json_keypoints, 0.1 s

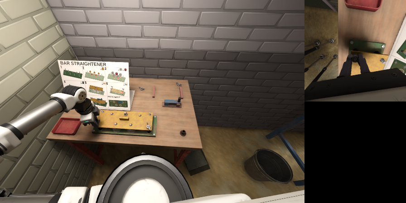R 600 252 79, 0 -1 -100, 99 15 -1, 22. Base. Camera 247 -10 629, 64 -9 -76, -13 -99 0
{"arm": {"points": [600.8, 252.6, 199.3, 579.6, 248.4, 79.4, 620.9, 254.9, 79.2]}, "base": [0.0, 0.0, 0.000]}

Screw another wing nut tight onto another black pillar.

{"arm": {"points": [599.9, 252.6, 199.5, 590.5, 255.0, 79.5, 609.4, 248.2, 79.5]}, "base": [0.1, 0.1, 0.000]}
